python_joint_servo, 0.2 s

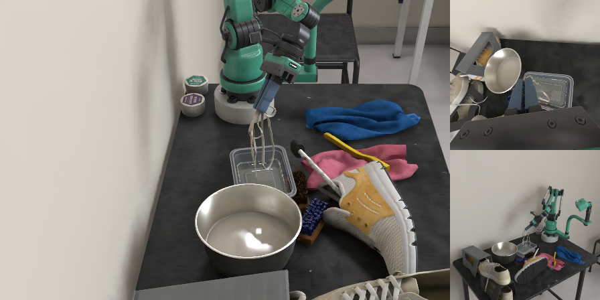R joints -33 -13 108 -42 78 -77, 303 56 959, 53 -44 -72, -82 -49 -31, 2. Camera 1234 98 1572, -79 -10 -61, -8 100 -5
arm.servo_j([-0.572, -0.220, 1.879, -0.736, 1.355, -1.340])
arm.gripper.move(0.002)

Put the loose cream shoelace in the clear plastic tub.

arm.servo_j([-0.570, -0.089, 2.169, -0.725, 1.358, -1.344])
arm.gripper.move(0.000)
